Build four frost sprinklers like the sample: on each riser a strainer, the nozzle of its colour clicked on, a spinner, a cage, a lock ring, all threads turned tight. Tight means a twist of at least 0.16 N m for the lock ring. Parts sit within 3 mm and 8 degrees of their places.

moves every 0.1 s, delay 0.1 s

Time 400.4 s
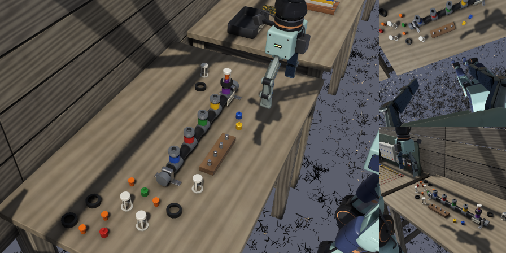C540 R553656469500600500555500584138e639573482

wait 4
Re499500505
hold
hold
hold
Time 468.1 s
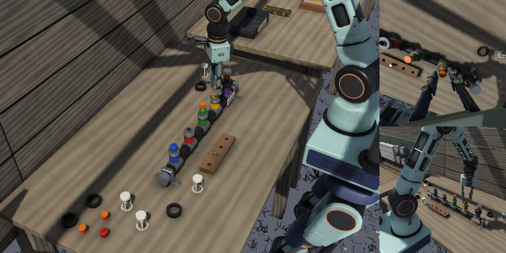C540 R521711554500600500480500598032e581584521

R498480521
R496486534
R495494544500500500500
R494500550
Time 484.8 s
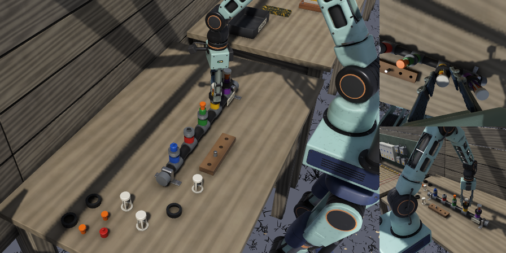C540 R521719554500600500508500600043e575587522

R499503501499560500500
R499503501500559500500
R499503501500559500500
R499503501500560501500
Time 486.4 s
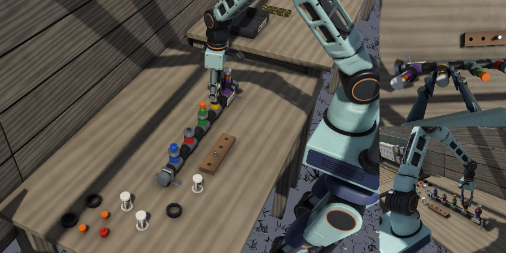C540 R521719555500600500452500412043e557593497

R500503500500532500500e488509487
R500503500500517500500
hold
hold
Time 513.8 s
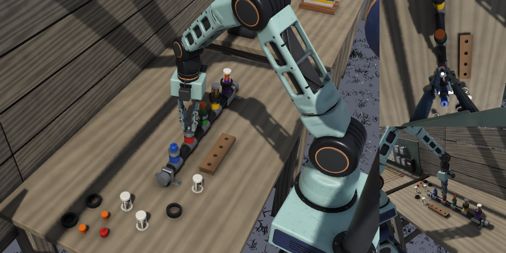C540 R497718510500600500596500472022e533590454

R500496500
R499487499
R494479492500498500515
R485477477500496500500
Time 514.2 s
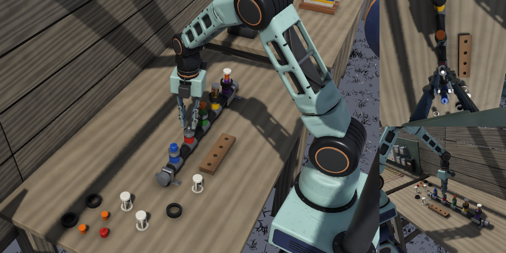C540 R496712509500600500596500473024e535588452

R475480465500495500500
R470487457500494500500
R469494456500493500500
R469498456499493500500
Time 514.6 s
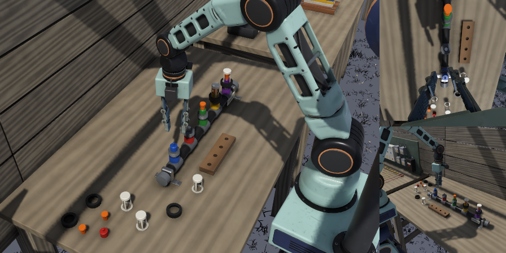C540 R484706492500600501598500482037e536585442

R468500455499492500500
R468503455500492500500
R468505456500492500500
R469507457500491500500
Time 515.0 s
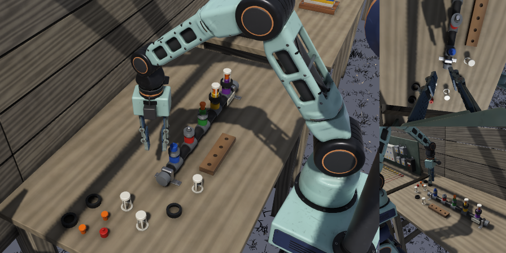C540 R469707473500600501600500494037e531587436

R469509456499491500500
R469510456499492501500
R469512457500492501500
R470514457500492500500
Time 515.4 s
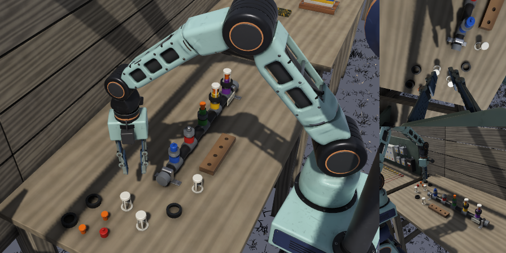C540 R455712454500600500600500507037e523592429

R470517458500492500500
R471521459499492501500
R473525462499494501500
R477529468500495501500
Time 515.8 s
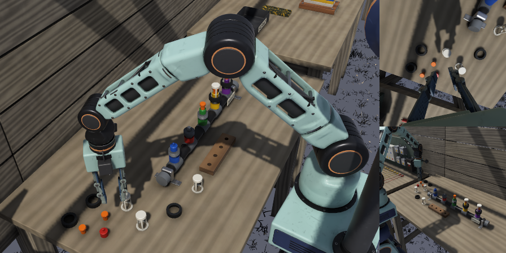C540 R442721436501600500598499518037e513601423

R483530476500496501500
R490526486500497501500
R495518495
R499510499
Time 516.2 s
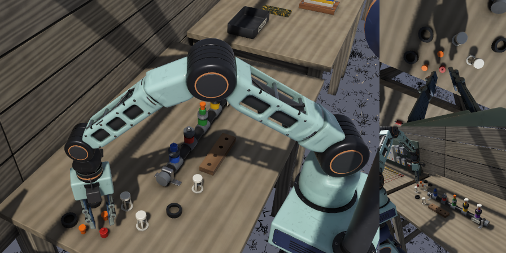C540 R437732429501600501597499523037e506609420

R500504500
hold
hold
R500504500
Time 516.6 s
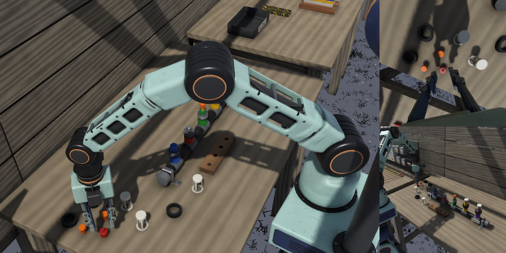C540 R437733429500600500597500523037e506609420

R500509500
R500513500
R500514500
R500512500
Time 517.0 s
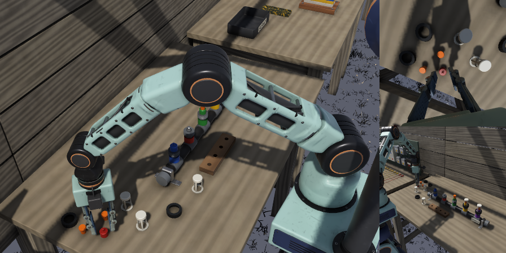C540 R437738429500600500597500523037e504612420

R500509500
R501505500
R500502500
hold
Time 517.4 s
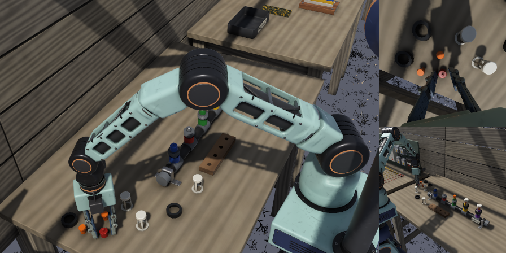C540 R437741429500600500597500523037e503613420

R500500500499500500463
hold
R500500501500500500500
hold
hold
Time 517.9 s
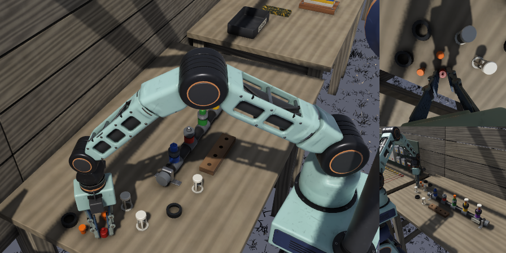C540 R437741429500600500597500523022e503614421

hold
hold
hold
hold
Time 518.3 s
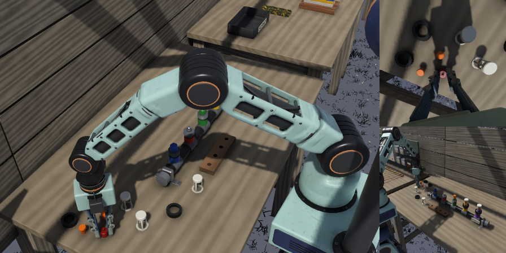C540 R437741429500600500597500523021e503614421

hold
R501490502
R504478505
R511468515
R518464525
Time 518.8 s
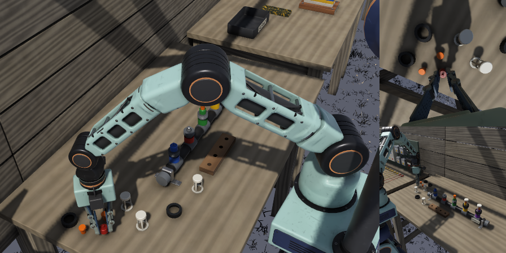C540 R438734431500600500597500523021e507607422

R523465533
R526471536
R528475540
R529477541
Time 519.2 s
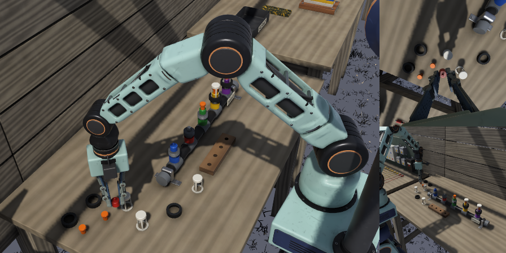C540 R449720445499600500597501523021e519595429

R529480541
R530483542
R530485543
R530486543
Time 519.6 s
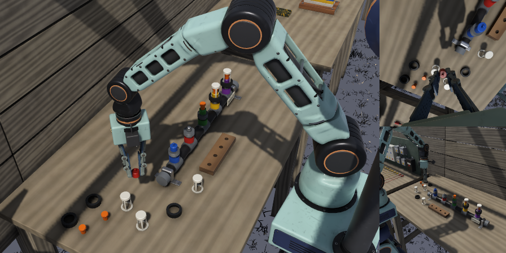C540 R462712463499600500597501523021e528588436

R530487544
R531489543
R531491543
R531493544
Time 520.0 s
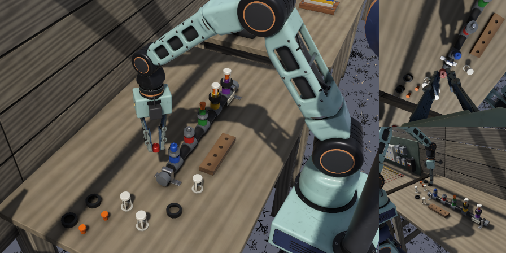C540 R476706482500600499597501523021e536585443

R531496545
R531499545
R529504542
R526510537
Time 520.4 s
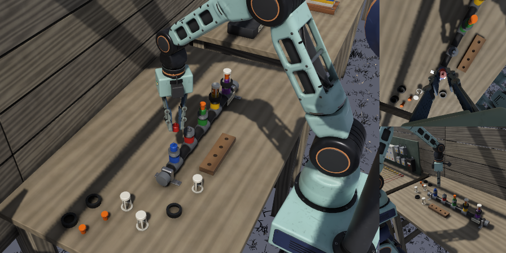C540 R490705501500600499597501522021e540585450

R517514525
R509515512
R503511504
R501506501
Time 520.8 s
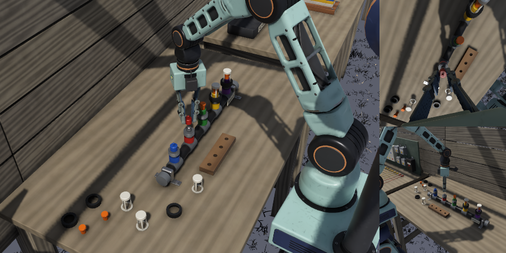C540 R497711510500600499597500522021e539587455

hold
hold
hold
R499502499
R499505499
